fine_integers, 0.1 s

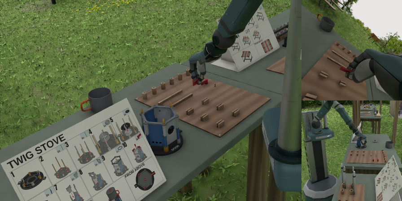R 508 381 128, 6 5 -100, 77 63 8, 3, tips 15 35 124, 21 53 125, 4 54 125. Base. Camera -719 353 737, 86 15 -49, 12 -99 -10
50776,38080,12805,13324,28017,1093,309,1537,3532,12387,2112,5317,12469,426,5366,12455,0,0,0

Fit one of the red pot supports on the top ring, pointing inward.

45784,40195,13402,12255,28622,1047,0,1724,5243,11777,2005,4243,11994,434,4774,12167,-4,0,2
